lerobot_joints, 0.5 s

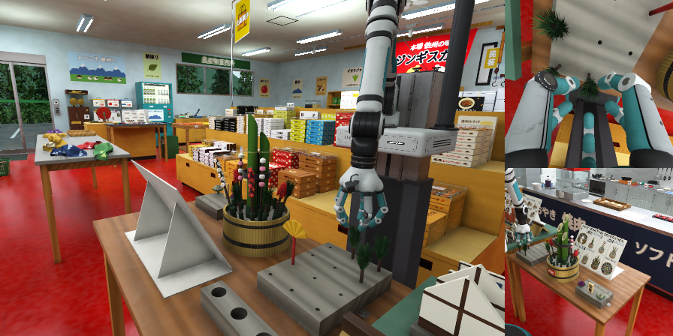R joints -26 33 122 0 25 152, 444 192 897, -1 -1 -100, -59 -81 1, 54, tips 0 -35 147, 33 -11 147, 20 28 146, -21 28 147, -33 -11 147. Torso joints 761. Base. Camera 1084 579 1190, -58 -78 -22, -80 59 2
{"j1.pos": -26.5, "j2.pos": 33.3, "j3.pos": 122.2, "j4.pos": 0.0, "j5.pos": 24.9, "j6.pos": 152.4, "grip.pos": 34, "thumb_x.pos": 0.0, "thumb_y.pos": -34.9, "thumb_z.pos": 146.7, "index_x.pos": 33.0, "index_y.pos": -10.6, "index_z.pos": 147.0, "middle_x.pos": 20.1, "middle_y.pos": 27.8, "middle_z.pos": 146.5, "ring_x.pos": -20.8, "ring_y.pos": 28.3, "ring_z.pos": 146.8, "little_x.pos": -33.4, "little_y.pos": -10.8, "little_z.pos": 146.6, "t1.pos": 760.8, "forward.pos": 0.0, "left.pos": 0.0, "turn_left.pos": 0.0}

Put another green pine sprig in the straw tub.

{"j1.pos": -26.5, "j2.pos": 36.2, "j3.pos": 121.8, "j4.pos": 0.0, "j5.pos": 22.0, "j6.pos": 152.4, "grip.pos": 16, "thumb_x.pos": 0.0, "thumb_y.pos": -25.4, "thumb_z.pos": 146.7, "index_x.pos": 22.2, "index_y.pos": -7.0, "index_z.pos": 147.1, "middle_x.pos": 14.9, "middle_y.pos": 20.8, "middle_z.pos": 146.5, "ring_x.pos": -15.0, "ring_y.pos": 21.0, "ring_z.pos": 146.9, "little_x.pos": -24.4, "little_y.pos": -7.9, "little_z.pos": 146.7, "t1.pos": 760.8, "forward.pos": 0.0, "left.pos": -0.2, "turn_left.pos": 0.0}
